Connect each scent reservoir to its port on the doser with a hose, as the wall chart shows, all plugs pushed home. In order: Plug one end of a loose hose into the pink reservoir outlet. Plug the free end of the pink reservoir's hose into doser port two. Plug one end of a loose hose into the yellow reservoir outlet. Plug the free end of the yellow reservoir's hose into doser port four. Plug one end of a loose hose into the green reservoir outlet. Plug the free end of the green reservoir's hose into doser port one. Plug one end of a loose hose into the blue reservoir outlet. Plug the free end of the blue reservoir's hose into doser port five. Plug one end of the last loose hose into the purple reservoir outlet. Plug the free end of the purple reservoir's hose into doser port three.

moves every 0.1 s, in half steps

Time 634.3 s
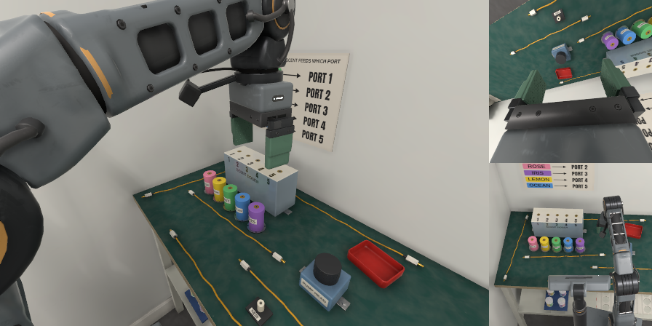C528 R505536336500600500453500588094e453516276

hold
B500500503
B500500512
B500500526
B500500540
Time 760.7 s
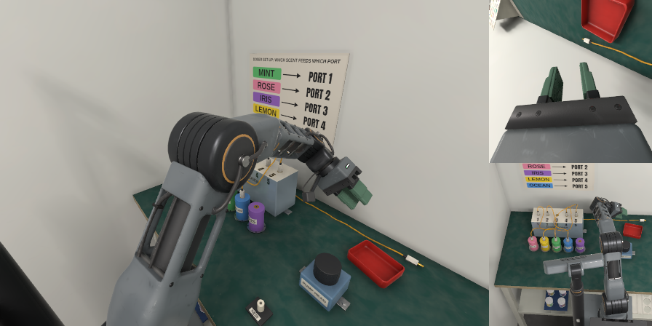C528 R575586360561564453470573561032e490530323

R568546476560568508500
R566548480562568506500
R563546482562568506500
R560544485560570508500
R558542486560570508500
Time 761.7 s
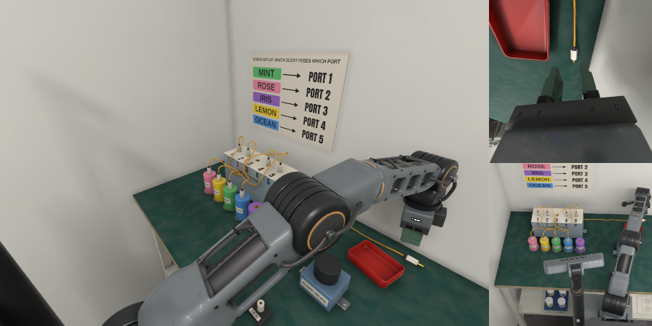C528 R605606351514599501565490575032e522553316

R522528495520522502500
R510518500508510501500
hold
R500500500
hold
hold
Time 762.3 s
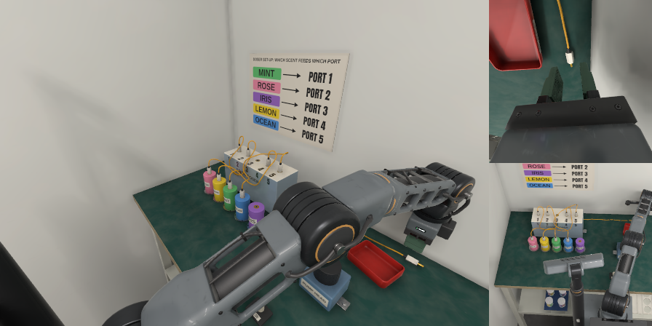C528 R609611351513599511575483563032e524556314

R500510500500502500500
R501522502
R500536503500504500500
R501542504500504500500
R502544506500504500500
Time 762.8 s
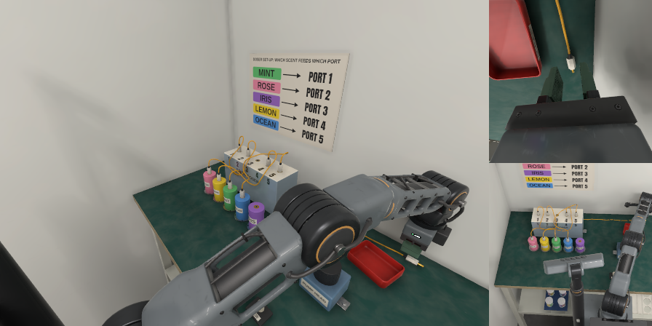C528 R609617351513599511577483562032e524557315

R504544505
R504542505
R505536503
R504526502
R501518502
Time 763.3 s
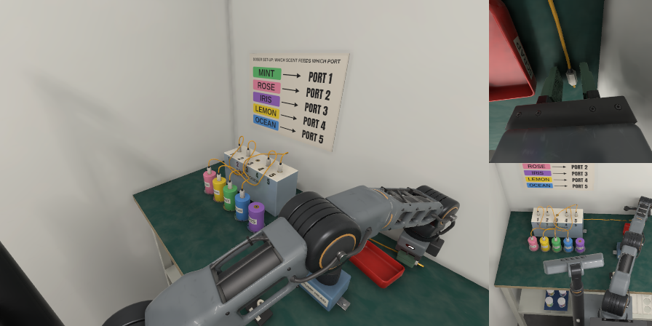C528 R610627352513599510578483561032e526562316

R501508502
hold
hold
R500502500502502499468
R500500500
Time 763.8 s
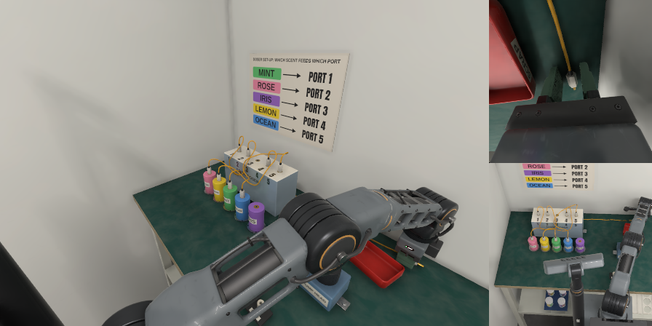C528 R610628352514598511578483560032e526562316

R500500500500500500500
hold
hold
hold
hold
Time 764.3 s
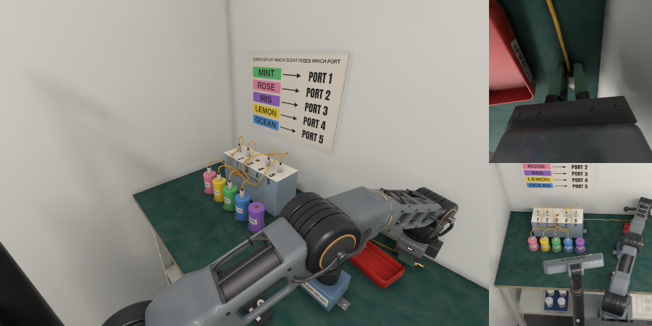C528 R610628352514598511578483560014e526562316

hold
R499480498
R495458497
R488430494504504499500
R481416495509510498500
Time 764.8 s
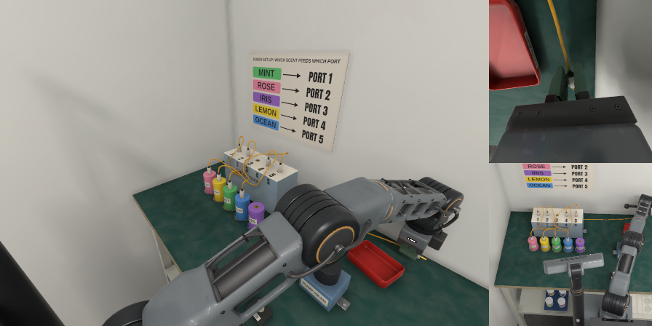C528 R609618352515598512579481559014e524557315

R466402499522524495500
R453400505533538493500
R445402511542546489500
R443410518545548486500
R443414525549546484500
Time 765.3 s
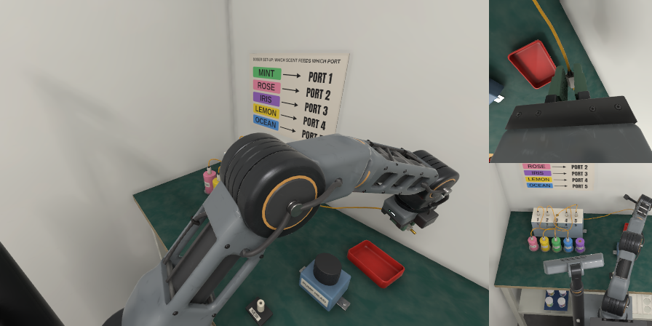C528 R596593355533588536590460517014e506533307

R447410527550544482500
R453404528550544482500
R456398528552542481500
R457394527554540477500
R456392523554538477500
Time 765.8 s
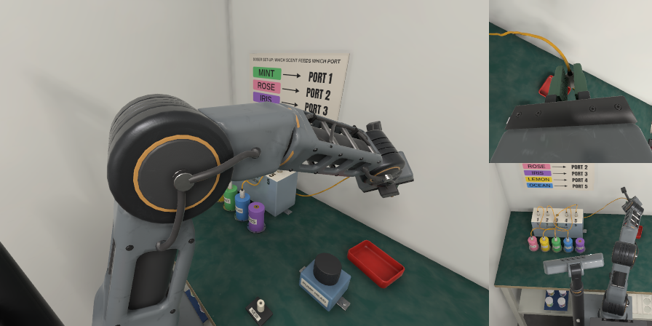C528 R584567362564557552577449462014e481519299

R454392519555536479500
R451396516557536482500
R445406511557536485500
R436416511558534486500
R426436514559534490500
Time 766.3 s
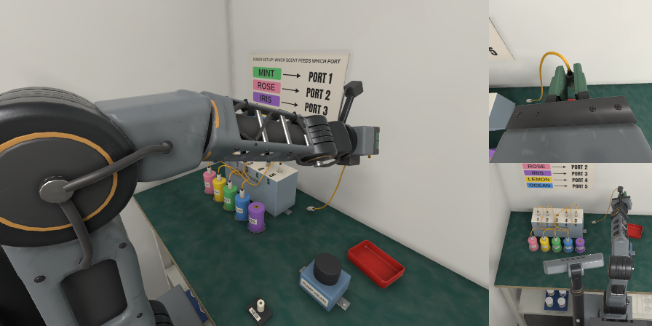C528 R571545365584523549554467422014e463515291

R419460517559532496500
R411498526551530502500
R405528539542524507500
R408552549529516507500
R412564551518510506500
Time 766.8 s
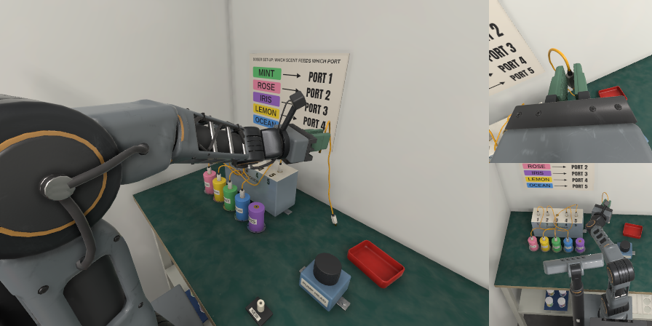C528 R545547374594507532532507405014e459515287

R415570551509506505500
R414570549
R411572546
R412572544497498500500
R409572540495496497500
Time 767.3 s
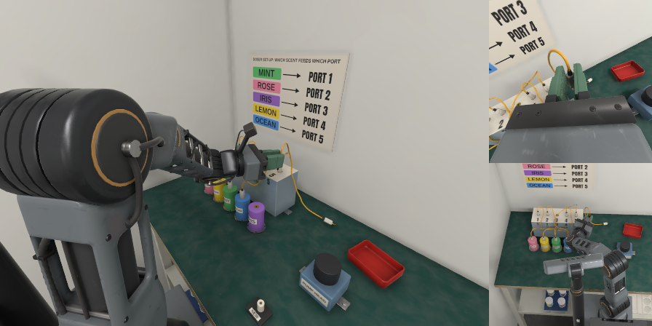C528 R522565385595508531530510405014e462516298

R408572536495494494500
R409574530494492492500
R412576528492490491500
R426572527494490489500
R445566521494490489500
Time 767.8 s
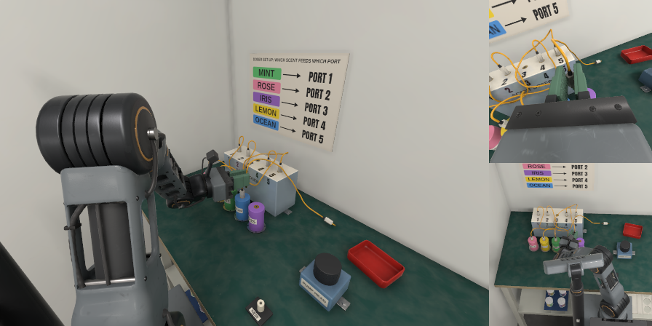C528 R500584392593502537537503407014e458520315

R473554517495492494500
R492540512497496497500
R501522507499498498500
hold
R501502502
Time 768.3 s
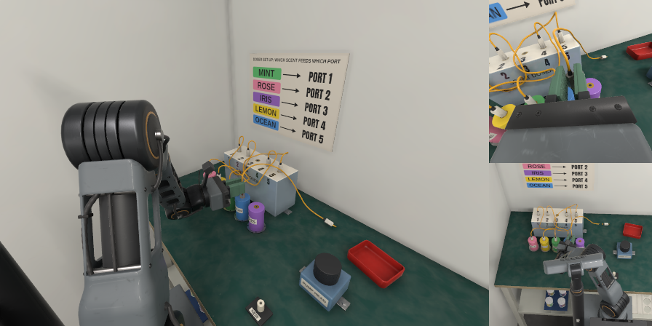C528 R498591394592500539539500408014e457524324

hold
R501500502
hold
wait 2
R513504494
R528506487
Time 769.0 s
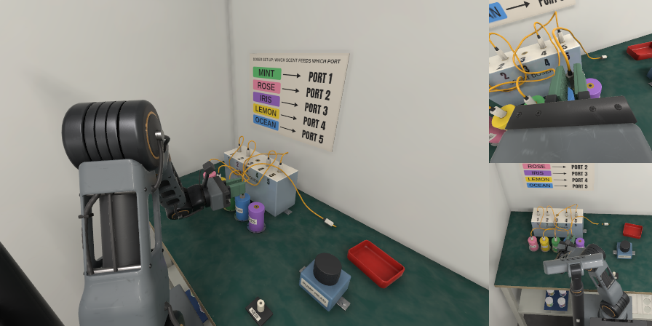C528 R499591394592500539539500408014e457524324

R540512480
R544516477
R536522481
R526524487
R512522493
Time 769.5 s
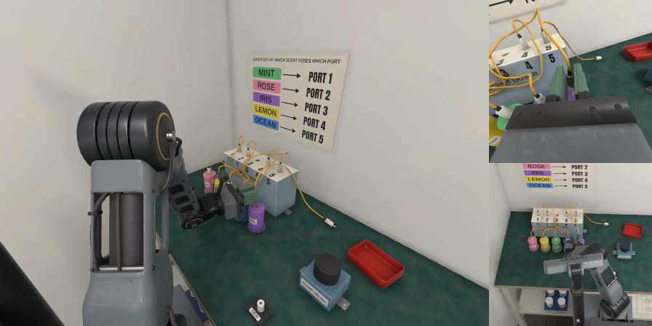C528 R509596389592500539539500408014e461524325

R505518496
hold
hold
R500500500
hold
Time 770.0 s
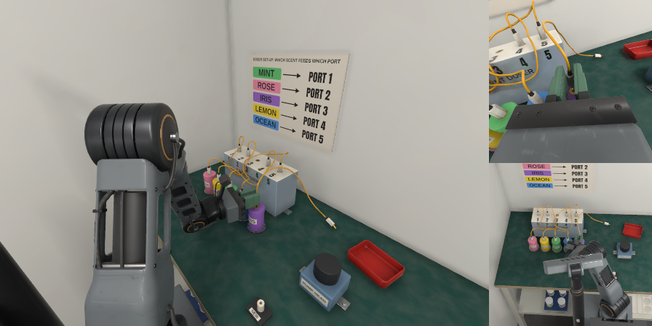C528 R509598389592500539539500408014e461525327

hold
R501504502
R501508502
R501510502
R500508500
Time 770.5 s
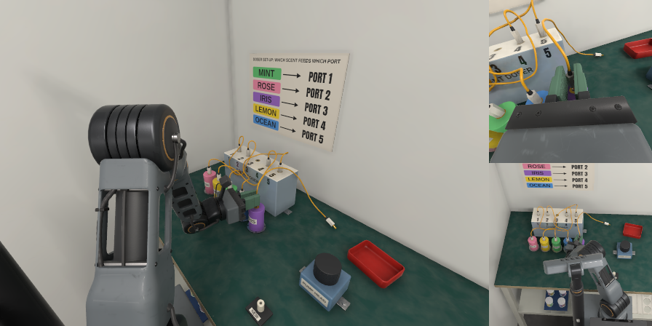C528 R509599389592500539539500408014e461526328

R500508500
R502510499
hold
hold
hold
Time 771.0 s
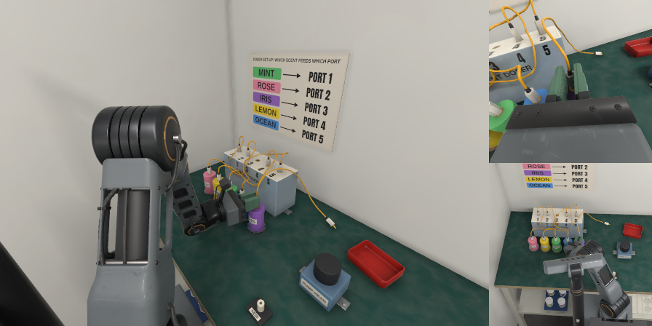C528 R509601389592500539539500408014e461527329

hold
R500510500
R500516500
R500518500
R501520502
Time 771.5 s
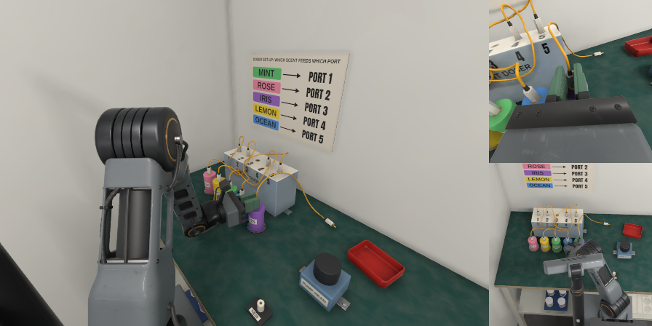C528 R509602389592499539539500408014e461528331

R501518502
R501518502
hold
hold
R503512500
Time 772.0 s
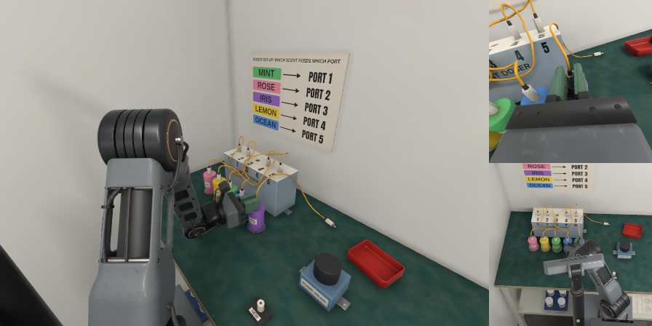C528 R509602389592497539539500408014e461528332

R503506500
R503502500
R501498502
hold
hold
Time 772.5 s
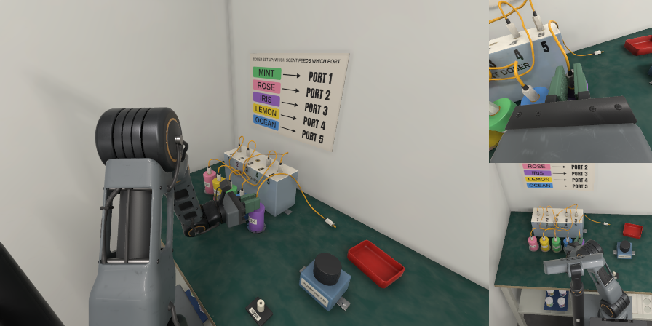C528 R509602389592500539539500408014e461527330

R500498500500500500515
R500498500500500500514
hold
hold
hold
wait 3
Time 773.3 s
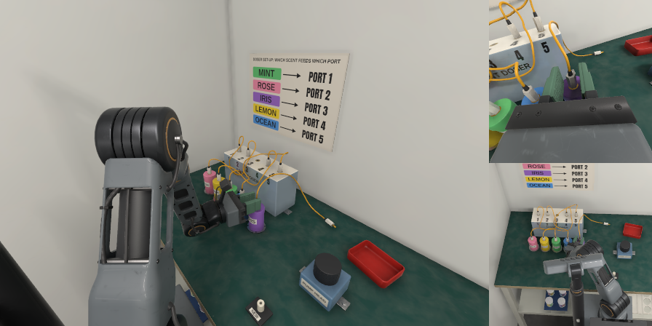C528 R509602389592500539539500408028e461527330

R484500493500500500504
R465496485
R447480479499496506500
R451462478494492512500
R498440494487480526500
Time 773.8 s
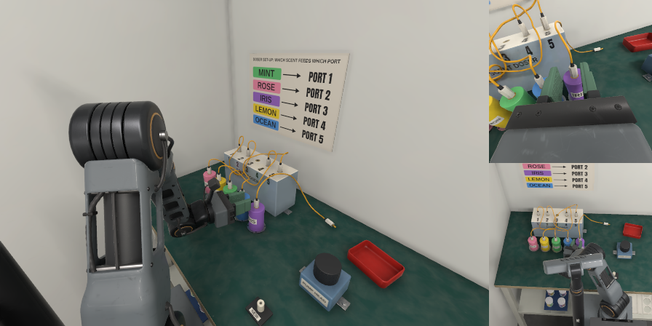C528 R501599386591503541541500409032e457523322

R551424512481466534500
R585418513476456530500
R591426501472452523500
R594446485468454518500
R599470473463456517500
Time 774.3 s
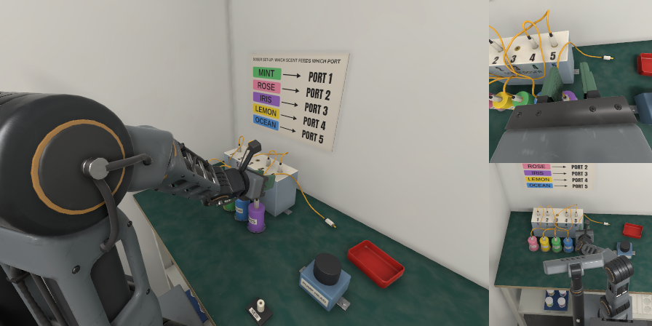C528 R519580386566535566572495430032e460515289

R605496474454458522500
R609516481445458524500
R608534500436452523500
R602546515432444521500
R591552524429440514500
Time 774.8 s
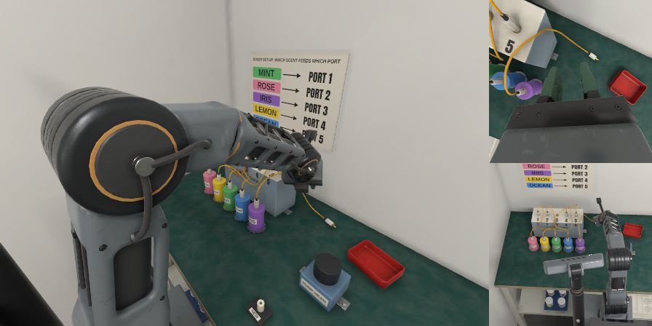C528 R546585384528578557595486472032e474518302

R580556528431436507500
R568564527431436504500
R563572524432438502500
R550574521439446501500
R534570516449458500500
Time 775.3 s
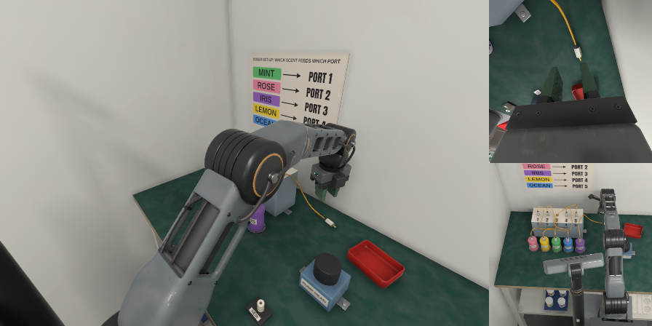C528 R563600390505599513595491530032e501540328

R520558509465474498500
R509542505480484498500
R504522502
hold
hold
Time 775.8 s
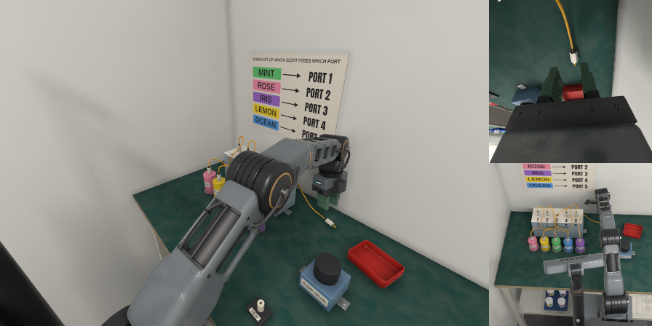C528 R567611392505599491588500547032e506551336

R498498501500500500500
hold
R500500500
hold
hold
R504522499500502500500
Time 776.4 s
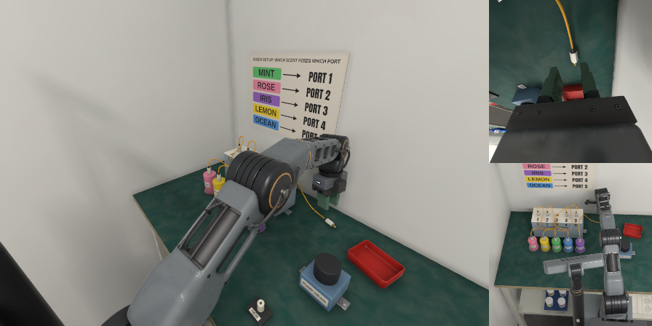C528 R567611392505599491588500547032e506551336

R508546501500504500500
R510560500
R506558501500502500500
R502550499
R502542499
